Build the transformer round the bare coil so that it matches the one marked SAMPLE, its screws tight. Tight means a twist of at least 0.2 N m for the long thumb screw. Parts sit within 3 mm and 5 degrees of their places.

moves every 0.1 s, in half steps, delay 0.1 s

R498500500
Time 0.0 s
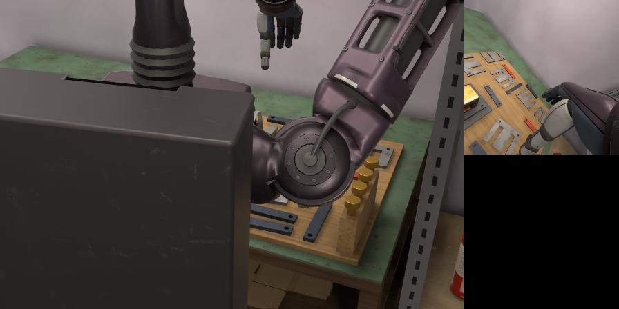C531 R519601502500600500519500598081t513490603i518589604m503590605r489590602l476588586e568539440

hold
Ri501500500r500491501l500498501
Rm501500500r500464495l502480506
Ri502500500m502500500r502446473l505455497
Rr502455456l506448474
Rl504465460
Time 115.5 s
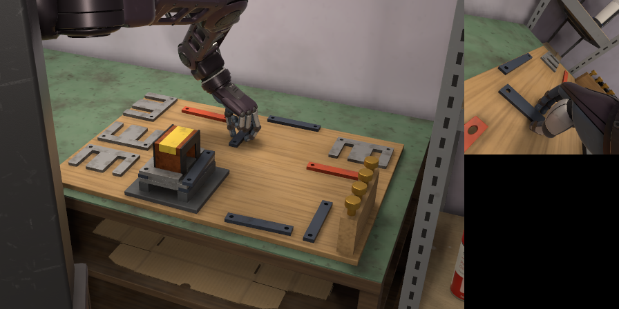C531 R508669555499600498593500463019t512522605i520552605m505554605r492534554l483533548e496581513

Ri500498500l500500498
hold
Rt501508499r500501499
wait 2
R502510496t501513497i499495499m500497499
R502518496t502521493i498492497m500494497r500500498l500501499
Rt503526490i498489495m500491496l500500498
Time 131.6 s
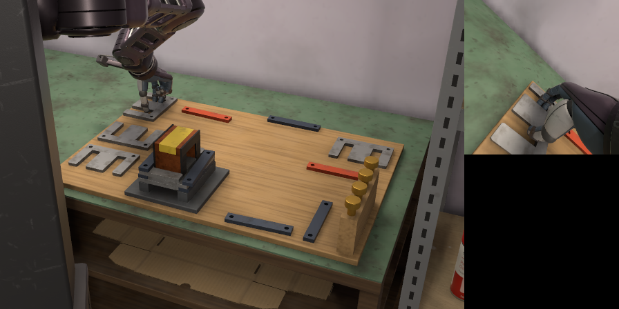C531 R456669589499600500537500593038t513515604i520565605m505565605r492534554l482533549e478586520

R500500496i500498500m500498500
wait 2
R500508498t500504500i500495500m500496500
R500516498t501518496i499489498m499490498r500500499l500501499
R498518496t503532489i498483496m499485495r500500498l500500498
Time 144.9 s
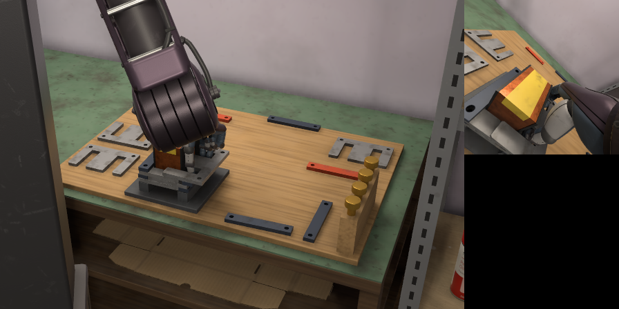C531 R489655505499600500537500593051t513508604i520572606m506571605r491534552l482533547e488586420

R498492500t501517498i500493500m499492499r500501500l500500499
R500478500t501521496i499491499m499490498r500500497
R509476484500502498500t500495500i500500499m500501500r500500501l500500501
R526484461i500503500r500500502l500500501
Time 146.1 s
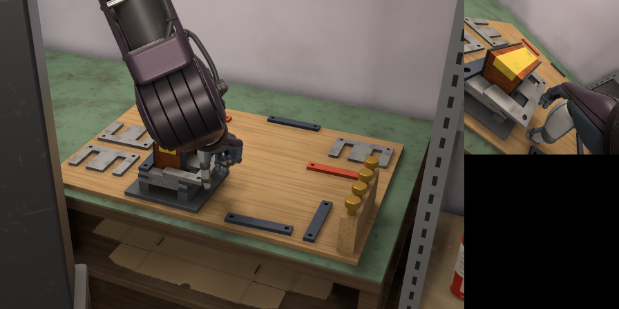C531 R496656494500600501538499593046t513510604i519569605m505568605r492534555l482533550e490581412

R465498516i501500500e484514507
R475500511e486510505
R484500507e494504504
Re498500502
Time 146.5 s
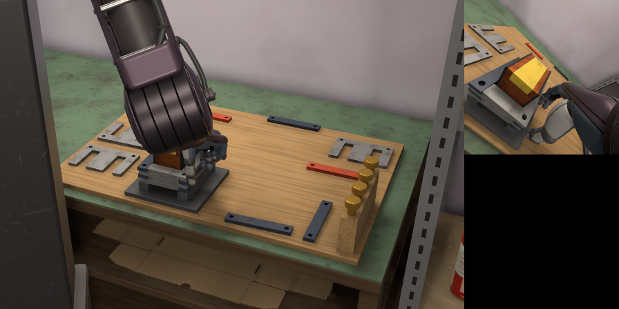C531 R490656496500600501538499593046t512510604i519568605m505568605r492534555l482533550e486584414

R500498500
R510494497i502500500
R518482493
R523468489
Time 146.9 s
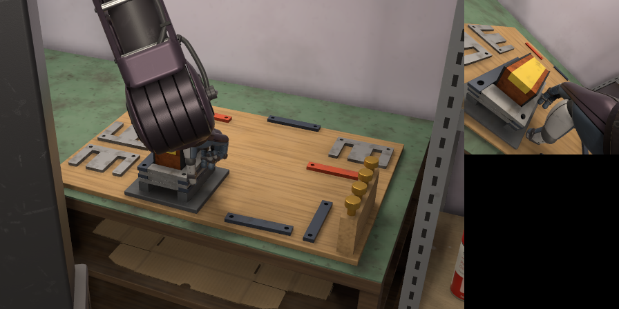C531 R492655496500600501538499593046t512510604i520568605m505568605r492534555l482533550e488582413

R519468491
R508484496i499500500
hold
R498500502
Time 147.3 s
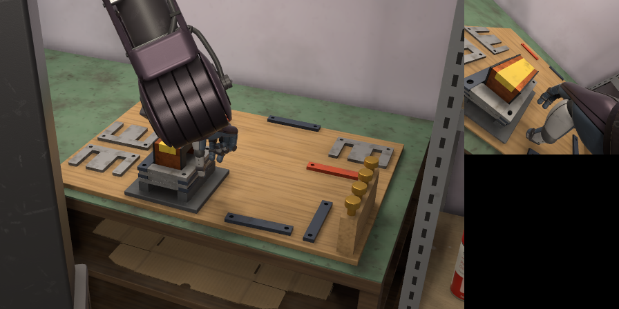C531 R495651494500600501538499593046t512510604i520568605m505568605r492534555l482533550e492579411

hold
hold
hold
hold
R504500500494506502500t500505500i500495500m500495500
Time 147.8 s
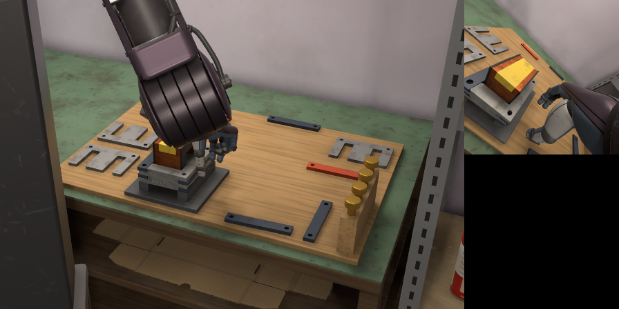C531 R495651494500600501538499593046t512510604i520568605m505568605r492534555l482533550e492579411

R512500497490514505500
R526498493481524509500t500505500i500495500
R539500490475534515500t500504500i500495500m500495500
R551500487471546518500t500504500i500496500
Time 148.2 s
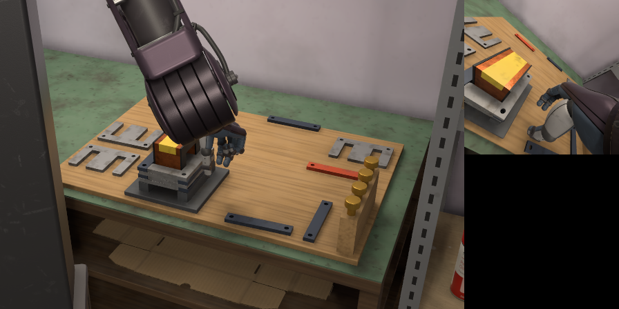C531 R500651492492599489552514584035t513515604i520563605m505563605r492534555l482533550e495579414

R559500483471554520500t500504500
R563500478477560521500t500507499i500496499m500497499r500500499
R567500476483564519500t500502500i500499500m500499500r500501500
R568500472491566512500t500506499i500496500m500497500r500500499l501500499
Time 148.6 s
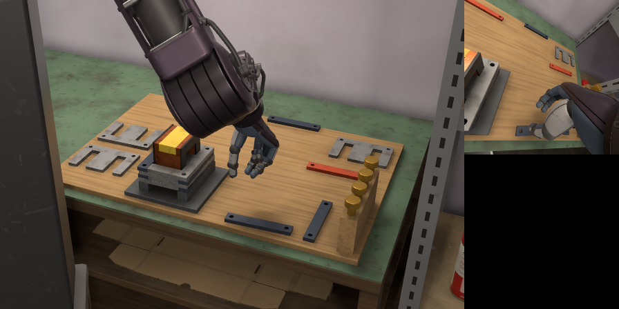C531 R513651487470593481578536551025t513521604i520558605m505559604r492534555l482533550e498580419

R568500472498566502500t500498501i500501501m500501501r500500501l501500500
R566500470501566490500i500501500
R562498471501564478500
R558496473500562468500t500499500
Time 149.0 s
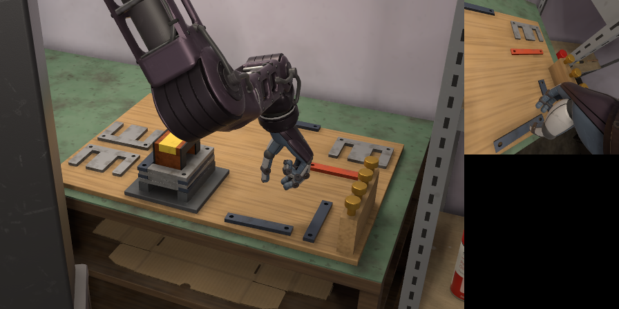C531 R527651481468595497594532508027t513519605i520559605m505560605r492534556l483533550e493583420

R553496477498558464500
R545496481496550464500e477522523
R537496484492542465500e485518525
R527496492492528473500
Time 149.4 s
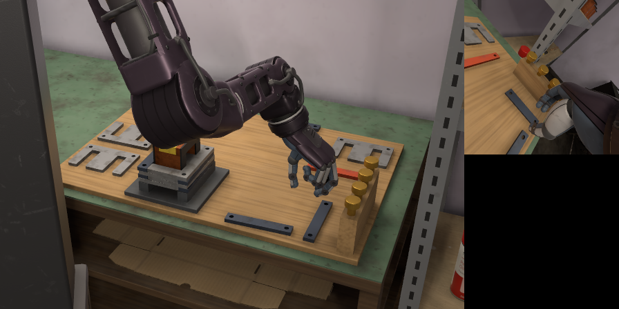C531 R538650477492600502595509471028t513519605i520559605m505560605r492534556l483533550e488588424

R516496497495518482500
R508496500
R502498500498502496500
R498498500
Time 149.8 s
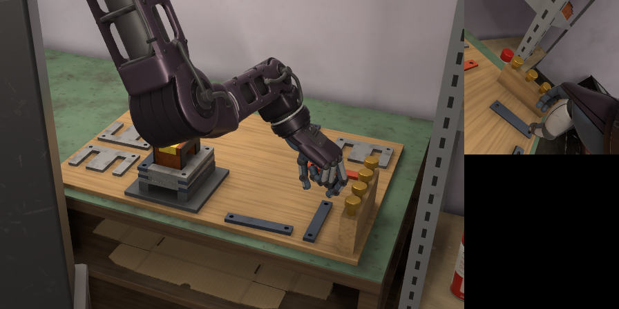C531 R541650476499600500593501463028t513519605i520559605m505560605r492534556l483533550e487589426

hold
hold
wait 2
R498510502
R498524502498502500500
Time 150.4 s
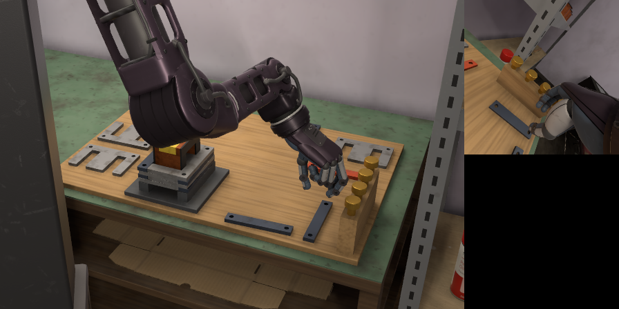C531 R541650476500600500593500463028t513519605i520559605m505560605r492534556l483533550e487589427

R498536502
R498546502498500500500
R496550500496500500500
R496548500
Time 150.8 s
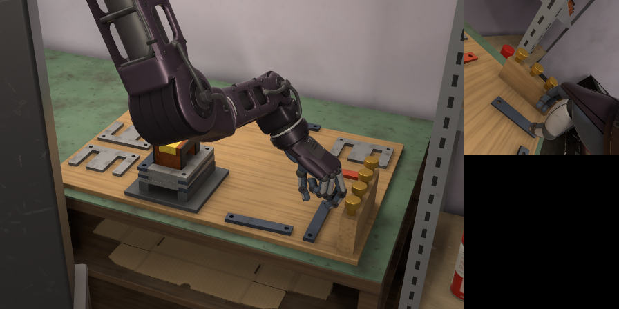C531 R541657476500600499593500463028t513519605i520559605m505560605r492534556l483533550e486590430

R498544502
R498540502
R498526502
R498514500
